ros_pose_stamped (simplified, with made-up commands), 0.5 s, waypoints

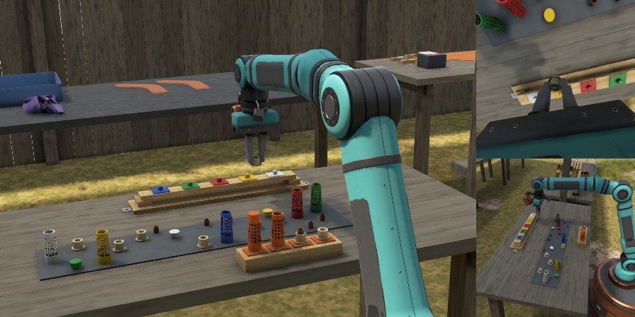R 831 62 117, -1 1 -100, -7 100 1, 21. Camera -786 497 634, 93 -22 -30, -24 -97 -3
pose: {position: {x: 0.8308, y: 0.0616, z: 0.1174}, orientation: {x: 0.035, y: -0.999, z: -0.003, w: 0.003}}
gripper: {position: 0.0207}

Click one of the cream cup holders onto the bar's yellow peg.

pose: {position: {x: 0.8953, y: 0.0689, z: 0.0861}, orientation: {x: 0.002, y: -1.000, z: -0.003, w: 0.003}}
gripper: {position: 0.0000}
